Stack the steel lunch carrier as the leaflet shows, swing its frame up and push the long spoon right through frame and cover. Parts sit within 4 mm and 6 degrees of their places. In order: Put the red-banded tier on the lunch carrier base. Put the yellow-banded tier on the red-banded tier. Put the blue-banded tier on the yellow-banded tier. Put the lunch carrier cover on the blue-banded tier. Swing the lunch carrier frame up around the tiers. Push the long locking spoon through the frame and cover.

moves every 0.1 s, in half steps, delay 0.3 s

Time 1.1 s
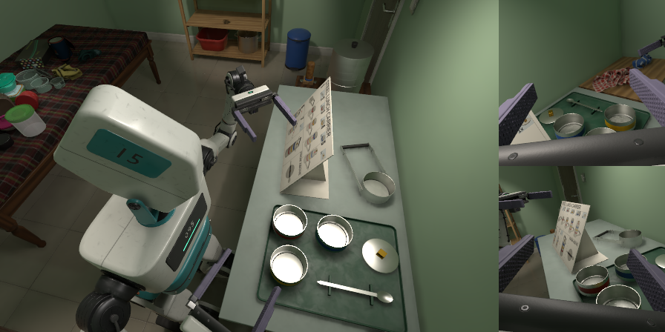C552 R496655296551507586579535450128e423709211 L514641392546507412411501454128e466710453

hold
R500496500 L500496500
R500488500e500488500 L500488500e500488500
R500476500e498474500 L500474500e500476498
R500464500e498462500 L500464500e500464498
R500454500e502456498 L500456500e500454502
R500448500e508452498 L500450500e502450506
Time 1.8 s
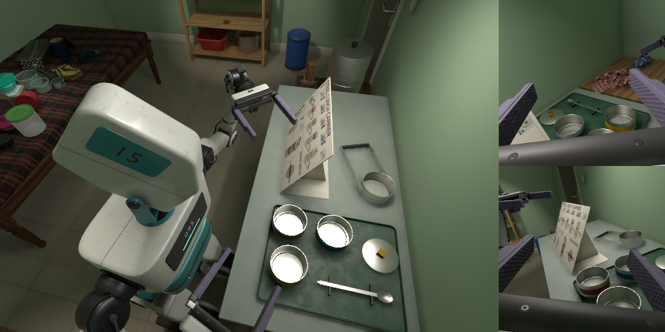C552 R496652296551507586579535450128e424706211 L514638392546507412411501454128e466706454

R500454500e504456498 L500454500e502454504
R500460500e500460500 L500458500e502460500
R500460500e498462500 L500460500e500460500
R500460500e500460500 L500460500e500460500
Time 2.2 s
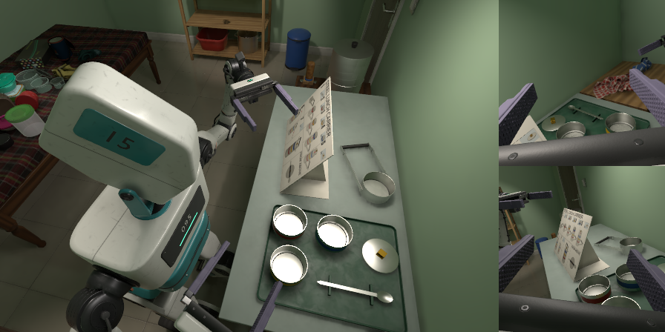C552 R496640296551507586579535450128e425695210 L514626392546507412411501454128e466696454

R500460500e500460500 L500460500e500460500
R500462500e498462502 L500462500e500462498
R500460500e500460502 L500460500e500460498
R500458500e500458500 L500458500e500458500
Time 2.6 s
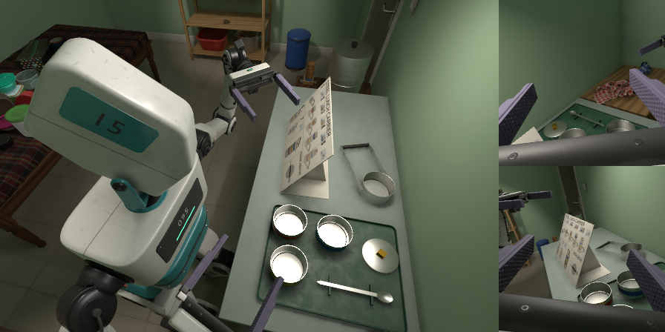C552 R496631296551507586579535450128e425686210 L514617392546507412411501454128e467687454

R500458500e500458500 L500458500e500458502
R500460500e500460500 L500460500e500460500
R500460500e500460500 L500460500e500460500
R500462500e498462500 L500462500e498464498
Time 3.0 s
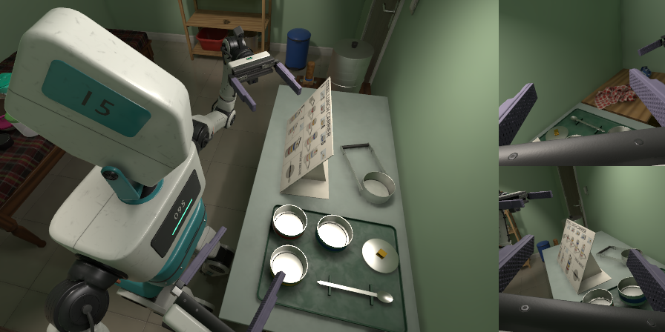C552 R496622296551507586579535450128e425677210 L514608392546507412411501454128e467678454

R500470500e492468504 L500470500e496470494
R500482500e490478504 L500482500e494482494
hold
hold
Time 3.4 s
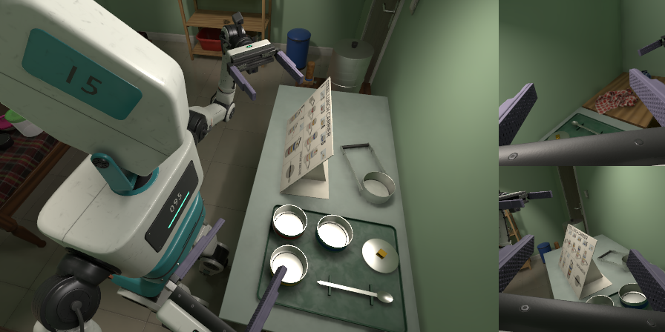C552 R496615296551507586579535450128e424669210 L514601392546507412411501454128e466670454

hold
hold
hold
B500500501
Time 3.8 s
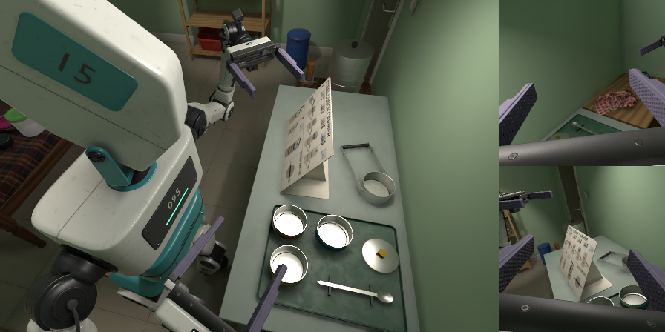C552 R496614296551507586579535450128e423668211 L514601392546507412411501454128e466669453

B500500505
B500500511
B500500519
B500500527
B500500534
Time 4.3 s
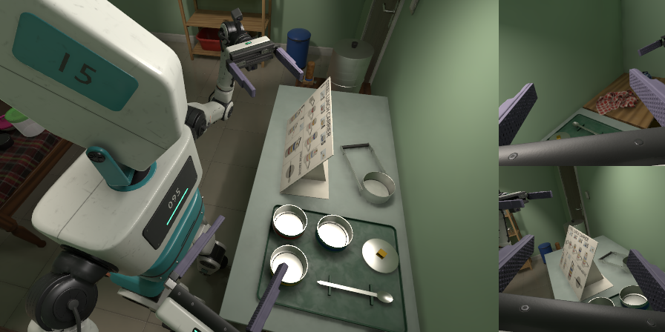C552 R497614298549507587580535452128e425668211 L513601394548507413412501452128e464669454

R500500502 L500500502 B500500540
B500500546
B500500552
L498500500 B500500557
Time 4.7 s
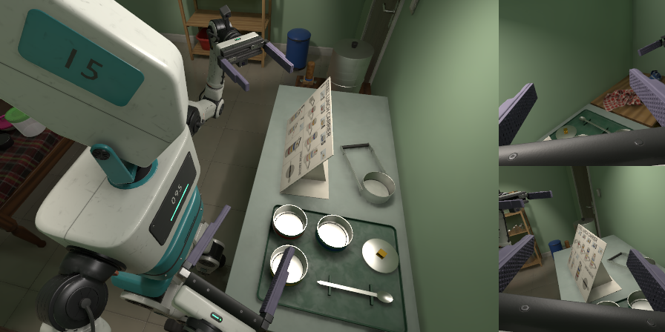C552 R501615305541507591584535460128e438668212 L507601403556507418417501444128e452669458

B500500562
B500500567
B500500572
L499500502 B500500575
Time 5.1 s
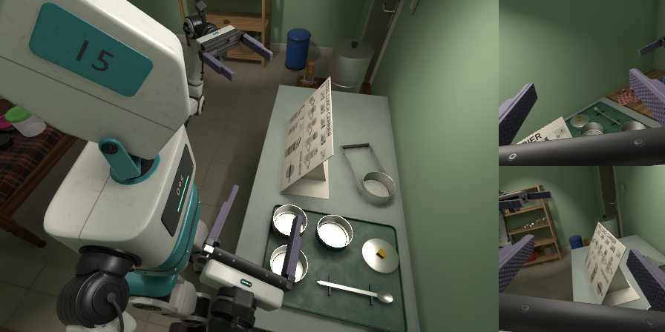C552 R505615320524507597590535475128e459668217 L494601417570507429428501430128e430669462

B500500577
B500500579
B500500581
B500500583
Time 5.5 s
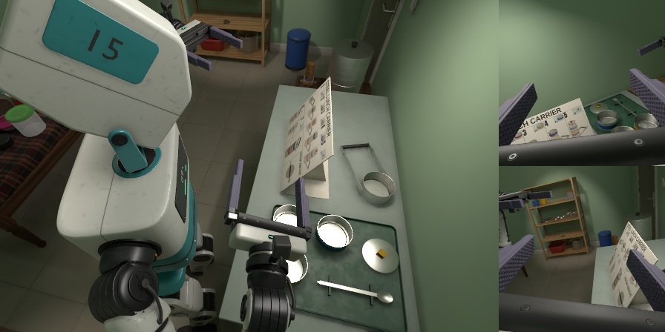C552 R506615340501507600593535496128e486668230 L473601432584507446446501416128e401669461

R499500502 B500500583
B500500582
B500500581
B500500579
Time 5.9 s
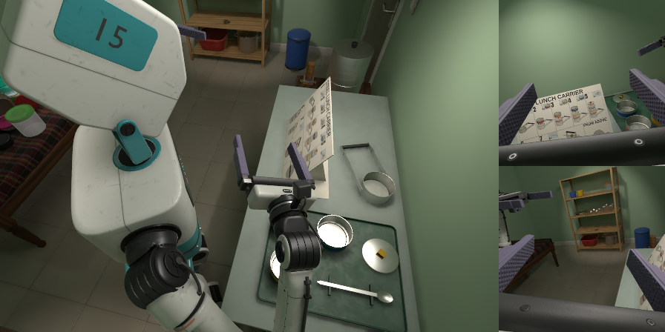C552 R503615362476507597591535520128e510668250 L448601443595507469469501405128e371669453

B500500577
R502500499 B500500574
B500500570
B500500566
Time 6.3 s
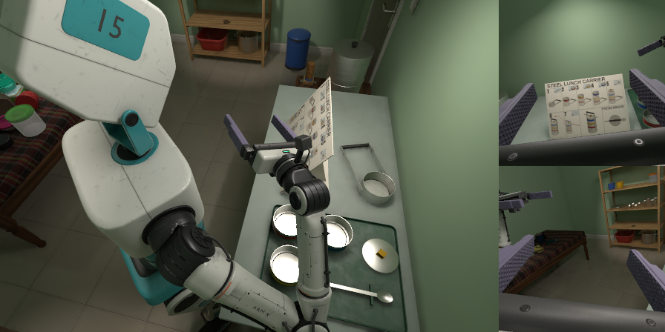C552 R494615382453507588584535542128e529668275 L421601447600507493493501400128e344669438

B500500561
B500500556
L502500499 B500500551
B500500545
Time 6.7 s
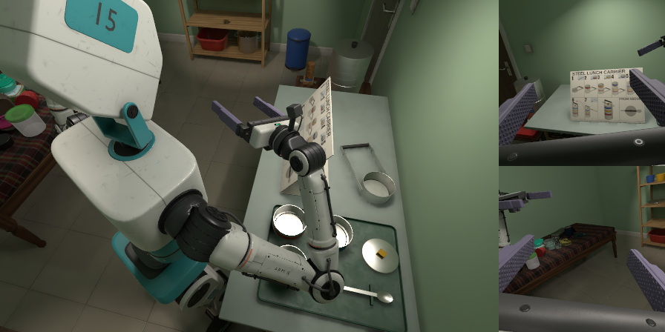C552 R483615397436507577574535558128e539668299 L398601445599507514514501401128e325669420

B500500538
B500500531
L502500502 B500500525
R502500500 B500500518
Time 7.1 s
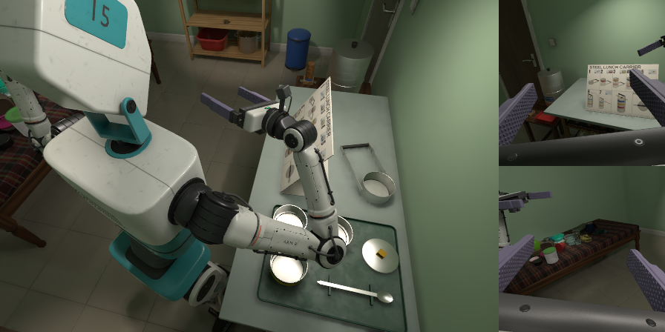C552 R474615405426507567565535568128e543668316 L383601441596507528528501404128e314669406

B500500510
B502500503
B512500500
R502500500 B527500500
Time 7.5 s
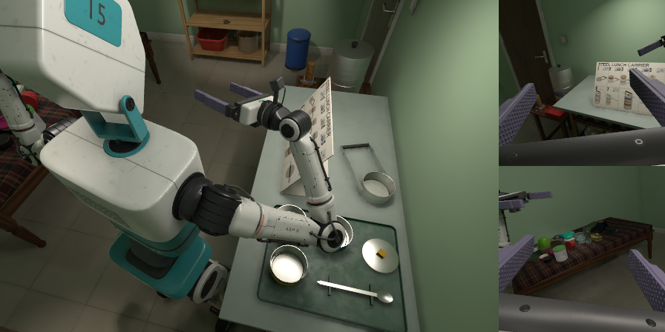C552 R470615408422507563561535571128e544668324 L377601439594507533533501406128e310669400

B541500500
L505502507 B549500499
B551500499
B545500500
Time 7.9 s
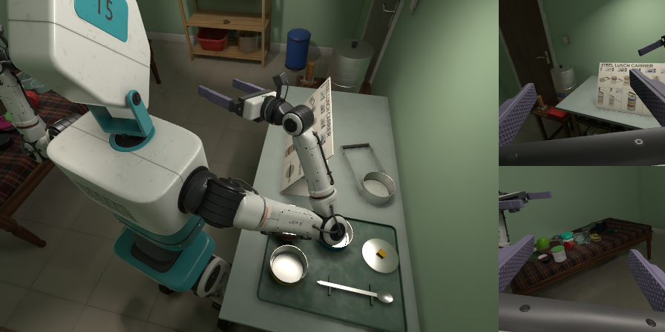C552 R475614417423507563561535571128e549668332 L382600448594507533533501406128e315669409

B533500500
B517500500
B504500498
B498500494
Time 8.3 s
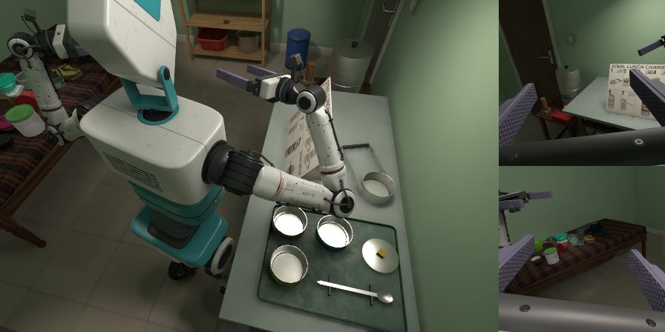C552 R484615435423507563561536571128e558668350 L392601467594507533533500406128e324669427

B498500488
B500500481
B501500474
B501500468
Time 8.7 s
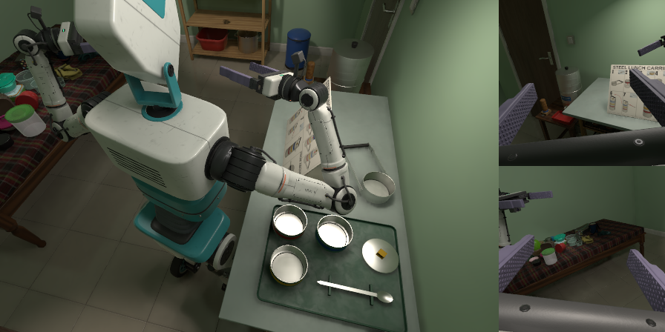C552 R486614434424507564562535570128e558668348 L394600467595507531531501405128e325669430

B500500463
B500500457
B500500451
R502500499 L503500501 B500500446
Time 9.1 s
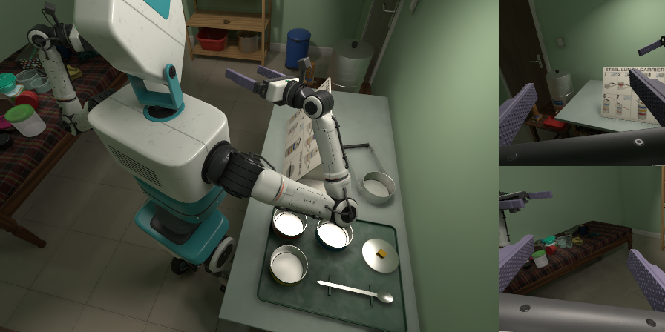C552 R492614429430507571569535564128e556668337 L404601471597507522522501402128e332669440

B500500442
B500500438
B500500434
B500500430
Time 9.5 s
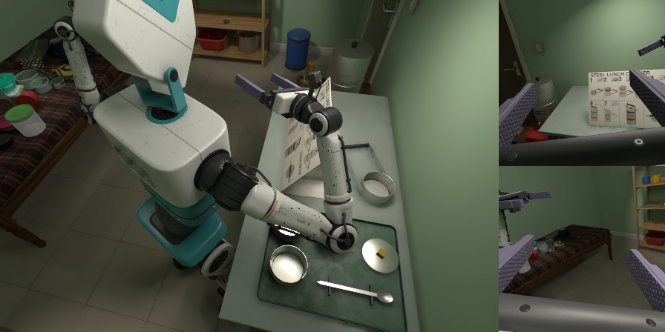C552 R503614417445507583579535550128e550668317 L425601474600507503503501400128e346669455

B500500426
B500500423
B500500421
B500500420
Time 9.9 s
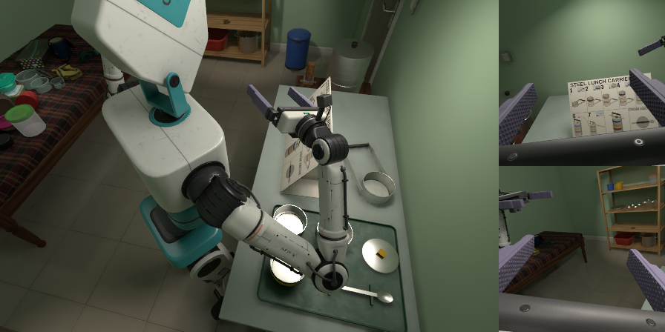C552 R512614402462507592587535534128e537668293 L446601474598507484484501401128e367669472

B500500418
B500500417
B500500416
B500500417
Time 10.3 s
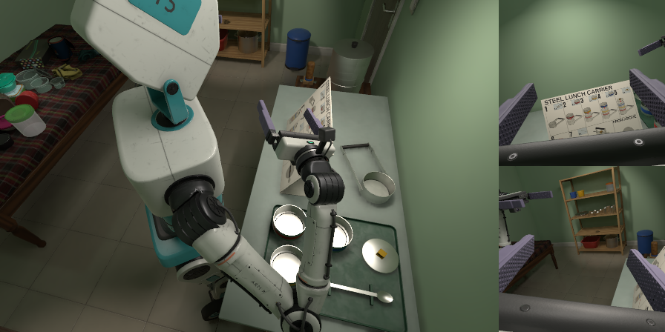C552 R519614382485507599593535511128e516668269 L472601467592507460460501408128e396669485

B500500417
B500500418
B500500420
B500500422
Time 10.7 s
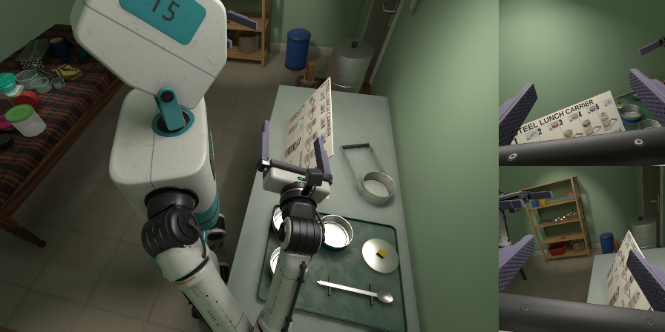C552 R520614356514507599592535484128e489668251 L500601452576507436436501423128e428669490

L500500500 B500500424
B500500427
B500500431
B500500435
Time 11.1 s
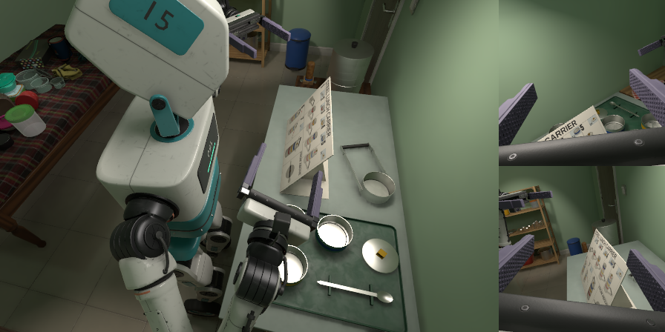C552 R517614338535507593587535465128e460668241 L517601435561507421421501439128e458669488

B500500438
B500500443
B500500448
B500500453
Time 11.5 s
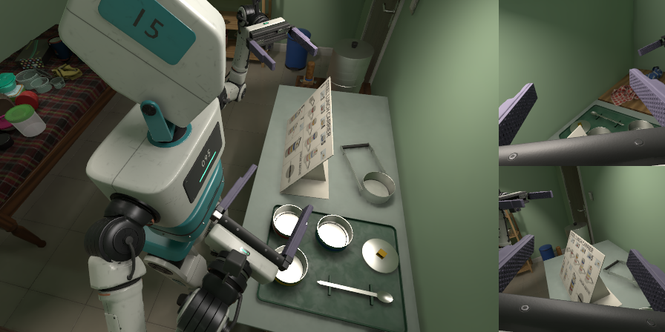C552 R510614321553507584578535448128e434668238 L530601417544507410410501456128e483669480

L498500502 B500500458
B500500464
B500500470
R500500502 B500500476
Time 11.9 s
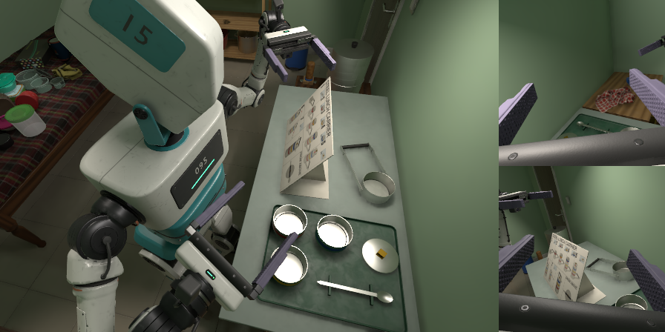C552 R502614310565507576569535437128e416668239 L536601402530507405405501470128e499669471

B500500482
L501500502 B500500489
B500500495
hold
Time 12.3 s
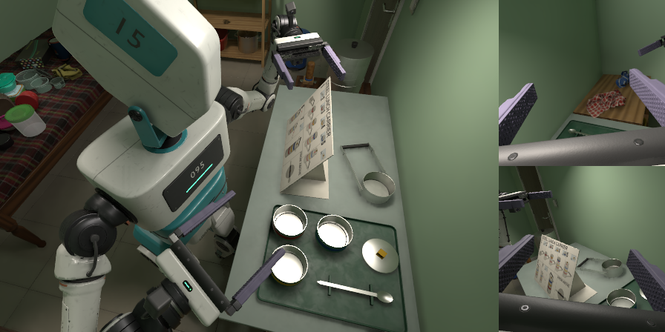C552 R498614305571507570564535432128e406668241 L539601394523507403403501477128e508669466

hold
L498508478497506505500
L497518453494512510500
L499530430491516513500
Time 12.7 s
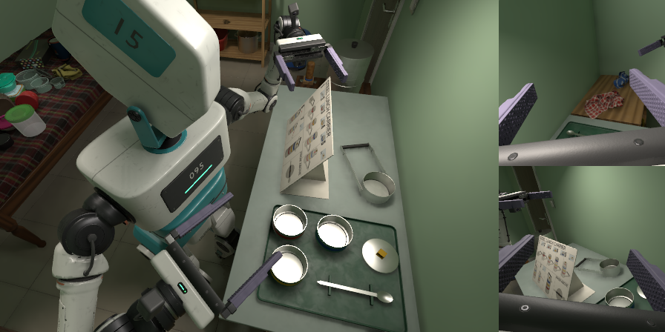C552 R498614305571507570564535431128e405668241 L539601393522507403402501478128e508669465

L498536413488520518500
L497540403487524520500
L497540401485524521500
L497540401485524521500
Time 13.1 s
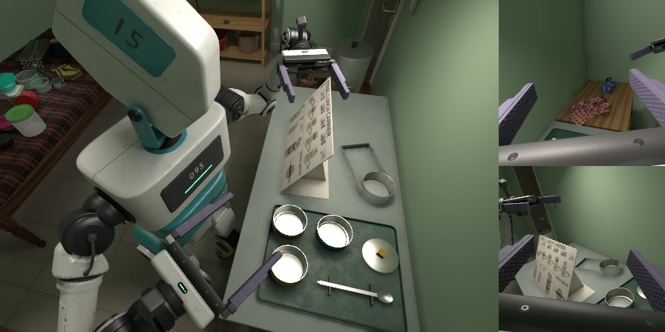C552 R498614305571507570564535431128e405668241 L539606379509503400401490490128e507673462

L497540401487524520500
L497540401489522520500
L499540402489520520500
L499542402493518521500
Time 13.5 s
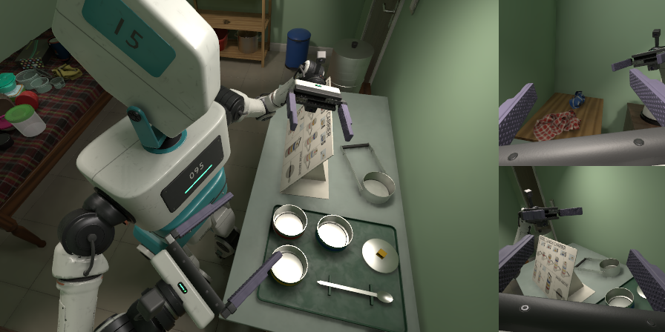C552 R498614305571507570564535431128e405668241 L538616354488491401405473514128e509677458

L501544402502516520500
L502544406513510517500
L504542418523502514500
L505534445531494508500
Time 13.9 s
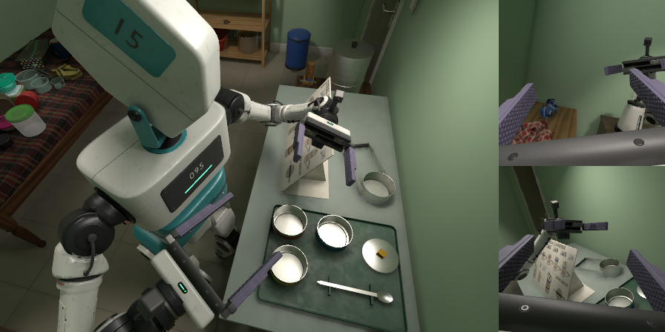C552 R498614305571507570564535431128e405668241 L538624335477485404412461527128e518678450

L506524469536490502500
L505516488537488500500
L506510498537486498500
L504510501536486496500
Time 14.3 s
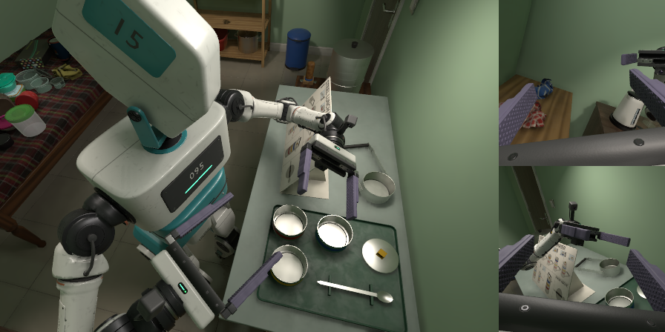C552 R498614305571507570564535431128e405668241 L538632321480507402415450514128e530665449

L505510503536486496500
L505508503534486496500
L505508503535486498500
L505510503535486498500
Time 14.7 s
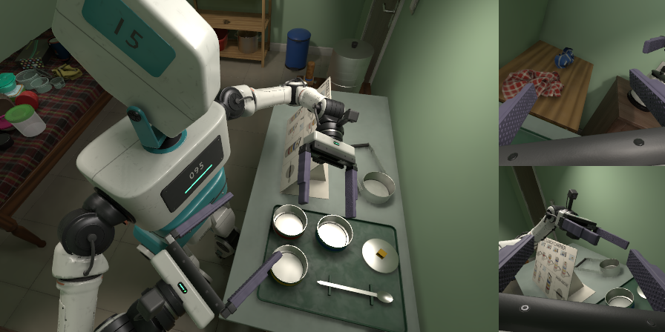C552 R498614305571507570564535431128e405668241 L539634321489531405413451494128e538649451

L505510505535486498500
L504510505535486498500
L500514508535486500500
L499520511534482501500
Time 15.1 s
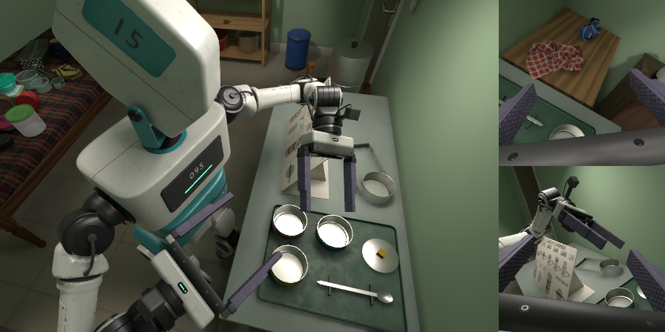C552 R498614305571507570564535431128e405668241 L540636322501557418415457470128e546642440

L499526513531480499500
L498532515527476501500
L497538520526474503500
L494546523522472504500
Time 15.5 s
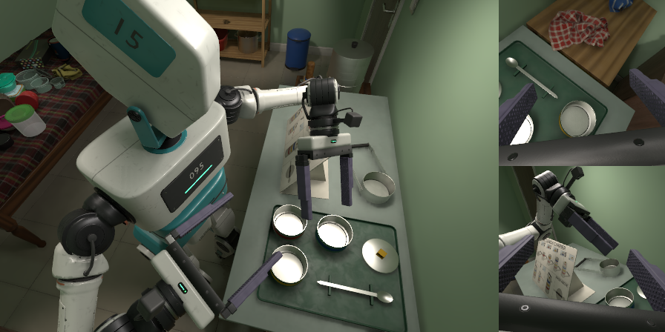C552 R498614305571507570564535431128e405668241 L540641324511575435421467448128e552635427

L493552525520470503500
L493556525517468501500
L493558527513466502500
L492562529511464503500e500492494
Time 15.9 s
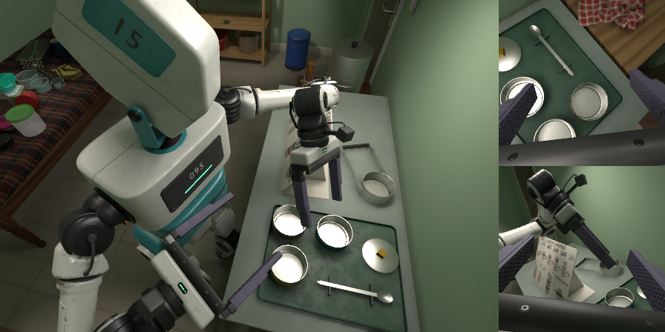C552 R498614305571507570564535431128e405668241 L539650329520584450434474430128e553632421

L490564530511464503500e503490495
L488564530509466504500e500486494
L487566529509466504500e504482491
L490562530509466504500e502476485
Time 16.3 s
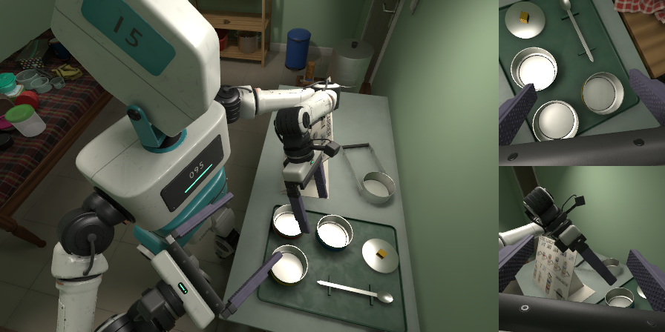C552 R498615305571507570564535432128e405668241 L537666336531589467459481411128e554631418

L488564530512466505500e503484480
L486562531510466506500e501492475
L486564531509464504500e503498472
L486564531510464506500e499500469
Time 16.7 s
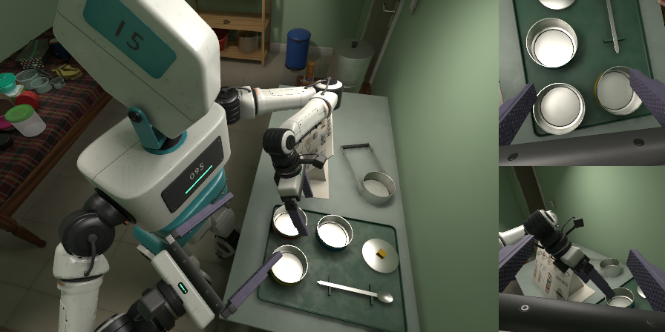C552 R498614305571507570564535431128e405668241 L535678342535591480481486403128e554627416

L486562531512466505500e503500474
L485560529510468506500e500510477
L487556527510470506500
L490544522507478504500
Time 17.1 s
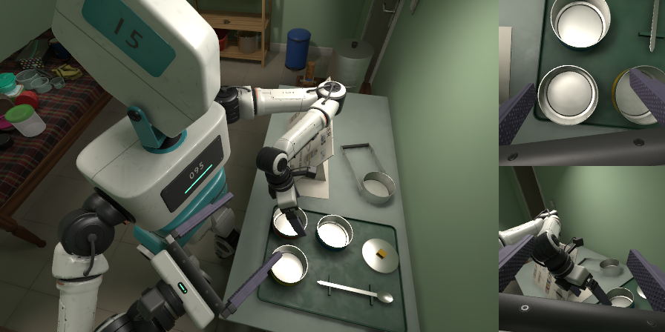C552 R498614305571507570564535431128e405668241 L532692349535594497508494401128e555627409

L493528512505486503500
L495512505502492501500
hold
hold
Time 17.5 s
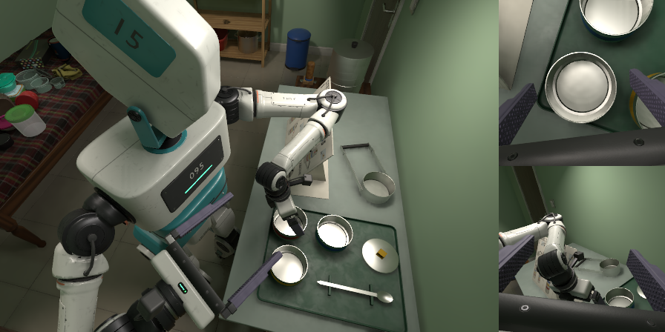C552 R498614305571507570564535431128e405668241 L530702353532594508526500403128e554632406

hold
Le501484502
Le499458498
Le499438490
Re500500500 Le498416484
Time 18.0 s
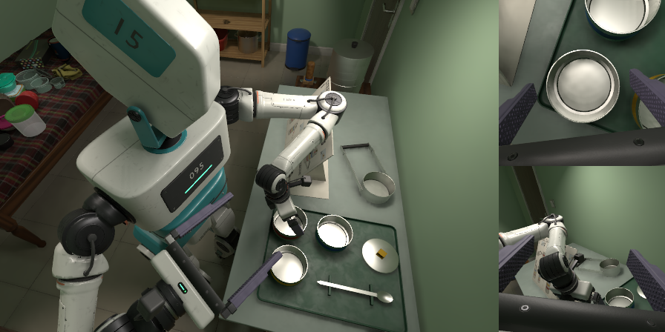C552 R498614305571507570564535431128e405668241 L529702353532594509527500404128e555632406

Le494426485
L500500500e492436486
Le487436483
Le485438485
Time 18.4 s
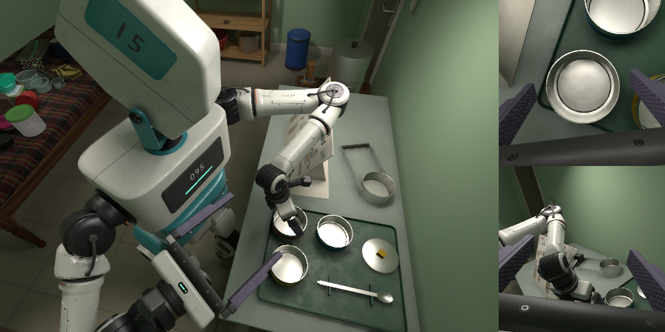C552 R498614305571507570564535432128e405668241 L529702353532594509527500404128e554617403

L500498500e489460491
hold
hold
hold
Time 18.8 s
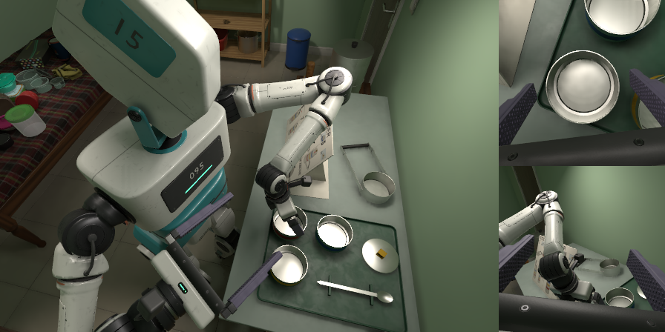C552 R498614305571507570564535432128e405668241 L529702353532594509527500404128e551606399

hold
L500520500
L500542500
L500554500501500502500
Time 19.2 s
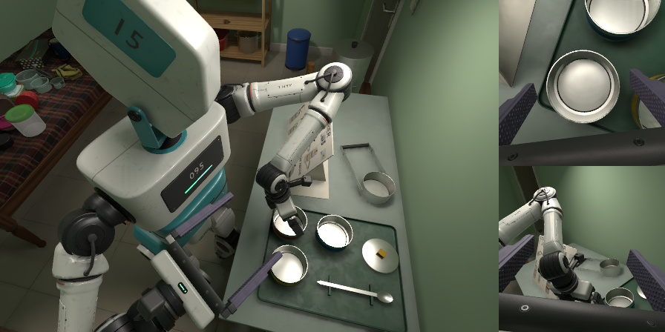C552 R498614305571507570564535431128e405668241 L529702353532594509527500404128e551606399

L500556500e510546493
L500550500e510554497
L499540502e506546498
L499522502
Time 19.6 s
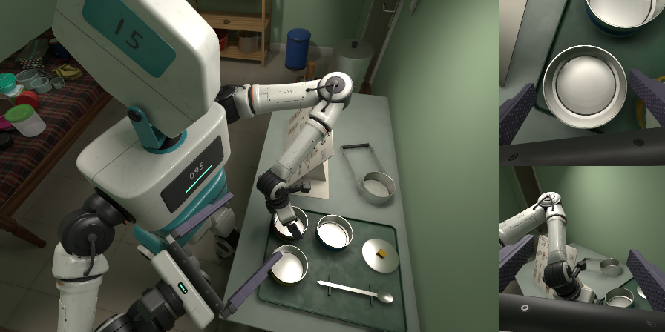C552 R498614305571507570564535431128e405668241 L530713353531595509527500404128e553614397

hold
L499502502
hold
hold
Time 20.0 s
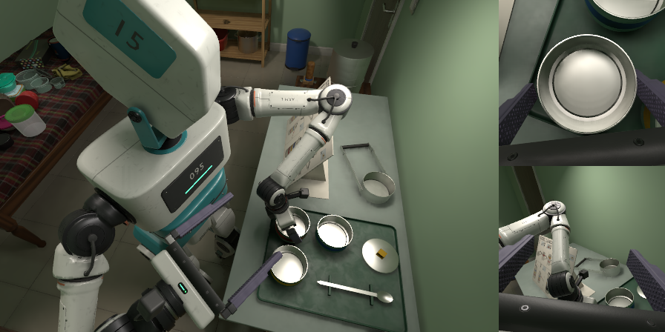C552 R498614305571507570564535431128e405668241 L530718353531595509527500404128e553619396

L499482502
L499462502
L500444500
L499438502
L500448500e496464514
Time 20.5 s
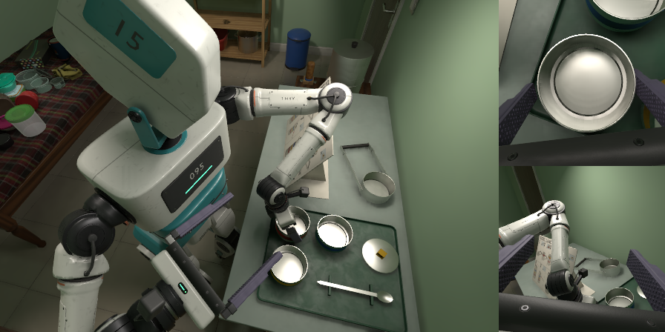C552 R498614305571507570564535431128e405668241 L529714353531595509527500404128e553617398

L500466500e496472507
L500482500
hold
hold
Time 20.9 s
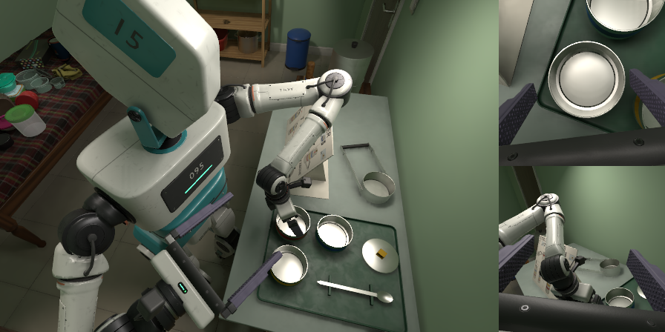C552 R498614305571507570564535432128e405668241 L529703354531595509527500404128e552610401

hold
L507504496500508500500
L515508494499514498500
L515524494499514498500
L511540495500512500500
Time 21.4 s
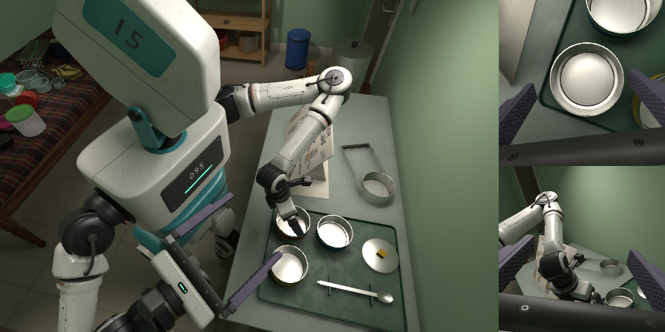C552 R498614305571507570564535432128e405668241 L529703353531595509526500403128e552610401

L506548498500508500500
L502550499
L500546500
L500536500
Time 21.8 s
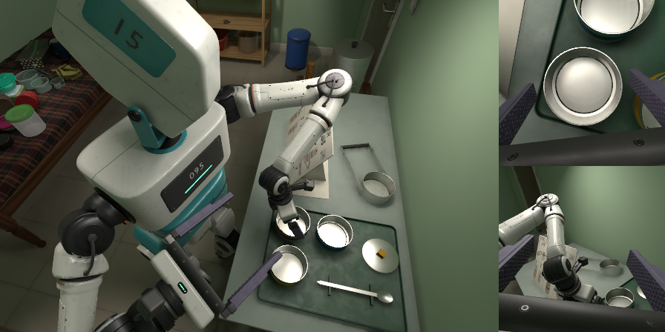C552 R498614305571507570564535431128e405668241 L532709352532594506516500401128e553614401

L500520500
hold
hold
hold
